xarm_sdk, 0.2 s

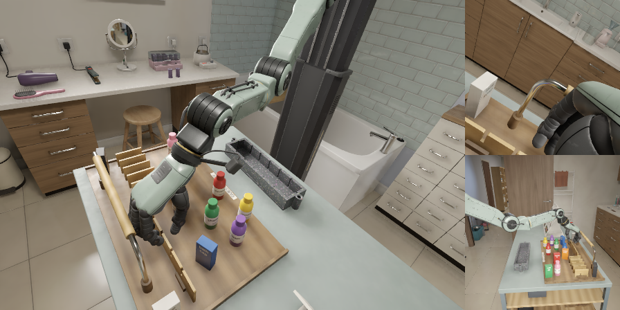R 842 273 85, 1 12 -99, 100 -8 0, 19, tips 20 38 148, 27 75 150, 5 75 150, -16 76 146. Base. Camera 966 550 527, -57 -55 -61, -75 65 12
arm.set_servo_cartesian([842.4, 273.3, 84.7, -179.9, -6.8, 85.6])
arm.set_gripper_position(137)
arm.move_thumb(19.7, 37.5, 148.4)
arm.move_index(27.1, 74.8, 149.6)
arm.move_middle(5.4, 75.5, 149.5)
arm.move_ring(-16.1, 76.0, 145.6)
base.move(0.0, 0.0, 0.0)

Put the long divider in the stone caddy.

arm.set_servo_cartesian([842.5, 273.3, 84.7, -179.9, -6.9, 85.6])
arm.move_thumb(19.8, 37.6, 148.4)
arm.move_index(27.0, 74.6, 149.6)
arm.move_middle(5.3, 75.4, 150.0)
arm.move_ring(-16.1, 75.4, 145.6)
